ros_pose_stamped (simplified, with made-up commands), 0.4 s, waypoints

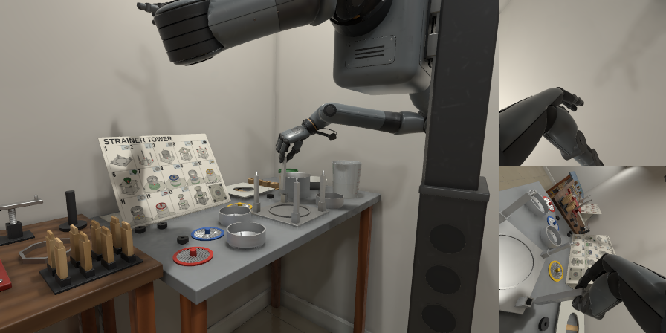R 420 -157 177, 49 -6 -87, 41 90 17, 3, tips 17 30 124, 24 55 125, 6 44 67, -13 42 59. L 653 231 631, 81 59 4, -59 81 -7, 96, tips 17 13 122, 29 -106 123, 6 -107 125, -18 -107 121. Base. Camera -131 775 312, 60 -79 -15, -80 -60 0
right_pose: {position: {x: 0.4203, y: -0.1569, z: 0.1772}, orientation: {x: 0.225, y: 0.941, z: 0.028, w: 0.251}}
right_gripper: {position: 0.0026}
right_thumb: {thumb_x: 0.0175, thumb_y: 0.0302, thumb_z: 0.1237}
right_index: {index_x: 0.0242, index_y: 0.0547, index_z: 0.1251}
right_middle: {middle_x: 0.0056, middle_y: 0.0440, middle_z: 0.0666}
right_ring: {ring_x: -0.0134, ring_y: 0.0418, ring_z: 0.0591}
left_pose: {position: {x: 0.6527, y: 0.2311, z: 0.6313}, orientation: {x: -0.239, y: 0.650, z: 0.198, w: 0.694}}
left_gripper: {position: 0.0960}
left_thumb: {thumb_x: 0.0169, thumb_y: 0.0126, thumb_z: 0.1220}
left_index: {index_x: 0.0291, index_y: -0.1060, index_z: 0.1235}
left_middle: {middle_x: 0.0056, middle_y: -0.1069, middle_z: 0.1246}
left_ring: {ring_x: -0.0180, ring_y: -0.1070, ring_z: 0.1210}
base: {forward: 0.0000, left: 0.0000, turn_left: 0.000}

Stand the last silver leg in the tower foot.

right_pose: {position: {x: 0.4130, y: -0.1523, z: 0.1680}, orientation: {x: 0.239, y: 0.941, z: 0.032, w: 0.237}}
right_gripper: {position: 0.0004}
right_thumb: {thumb_x: 0.0188, thumb_y: 0.0346, thumb_z: 0.1231}
right_index: {index_x: 0.0231, index_y: 0.0503, index_z: 0.1235}
right_middle: {middle_x: 0.0056, middle_y: 0.0440, middle_z: 0.0663}
right_ring: {ring_x: -0.0135, ring_y: 0.0418, ring_z: 0.0592}
left_pose: {position: {x: 0.6526, y: 0.2313, z: 0.6313}, orientation: {x: -0.239, y: 0.649, z: 0.198, w: 0.694}}
